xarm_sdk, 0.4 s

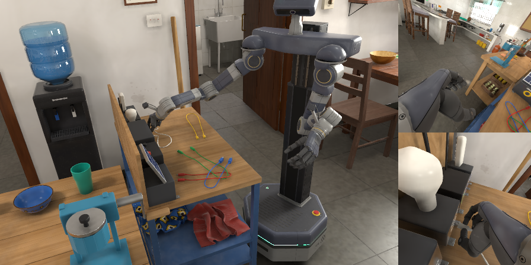R 580 -529 37, 36 -18 -91, -44 -90 0, 1, tips 17 35 106, 20 56 108, 6 45 63, -11 44 55, -22 42 51. L 453 271 149, 58 -58 -57, -71 -70 0, 60, tips 15 -9 125, 21 -84 126, 4 -85 125, -12 -85 122, -28 -87 109. Base. Camera 1393 815 815, -58 -67 -46, -73 68 -6
right.set_servo_cartesian([580.2, -529.4, 37.3, -179.9, -23.9, -26.3])
right.set_gripper_position(10)
right.move_thumb(17.5, 34.6, 106.0)
right.move_index(20.2, 56.2, 107.7)
right.move_middle(6.3, 45.2, 62.6)
right.move_ring(-10.6, 43.5, 55.3)
right.move_little(-21.9, 41.8, 50.6)
left.set_servo_cartesian([452.9, 270.9, 149.4, 179.8, -54.9, -45.1])
left.set_gripper_position(532)
left.move_thumb(15.0, -9.5, 124.5)
left.move_index(21.0, -84.4, 125.7)
left.move_middle(4.1, -84.7, 125.4)
left.move_ring(-12.4, -85.0, 121.6)
left.move_little(-27.7, -86.6, 109.0)
base.move(0.0, 0.0, 0.0)

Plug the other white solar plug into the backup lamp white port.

right.set_servo_cartesian([586.1, -531.1, 37.7, -179.9, -24.0, -26.3])
right.set_gripper_position(0)
right.move_thumb(19.2, 47.1, 99.5)
right.move_index(21.1, 44.7, 100.3)
right.move_middle(6.3, 45.3, 62.1)
right.move_ring(-10.0, 43.3, 55.6)
right.move_little(-21.4, 41.8, 50.7)
left.set_servo_cartesian([452.7, 270.8, 149.5, 179.7, -54.9, -45.0])
left.move_thumb(15.1, -9.2, 124.6)
left.move_index(21.0, -85.0, 125.6)
left.move_middle(4.1, -84.5, 125.4)
left.move_ring(-12.5, -85.5, 121.6)
left.move_little(-27.5, -86.5, 109.5)
